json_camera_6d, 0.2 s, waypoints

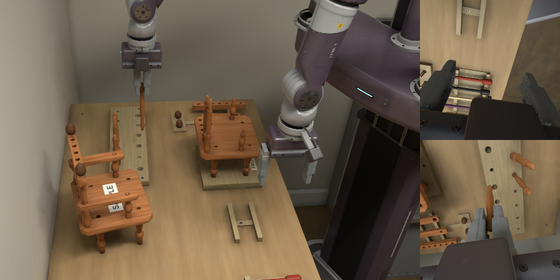R -173 -130 1291, -7 79 61, -99 3 -15, 11. L 161 79 1095, -6 79 61, 99 -3 14, 90. Base. Camera 925, 6 -79 -61
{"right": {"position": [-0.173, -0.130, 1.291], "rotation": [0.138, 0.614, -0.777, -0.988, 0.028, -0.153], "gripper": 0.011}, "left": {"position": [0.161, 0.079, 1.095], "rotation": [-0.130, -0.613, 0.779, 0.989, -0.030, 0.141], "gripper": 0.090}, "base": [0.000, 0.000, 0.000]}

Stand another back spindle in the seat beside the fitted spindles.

{"right": {"position": [-0.069, -0.131, 1.236], "rotation": [0.140, 0.611, -0.779, -0.989, 0.044, -0.143], "gripper": 0.000}, "left": {"position": [0.161, 0.079, 1.095], "rotation": [-0.128, -0.617, 0.776, 0.989, -0.018, 0.150], "gripper": 0.091}, "base": [0.000, 0.000, 0.000]}
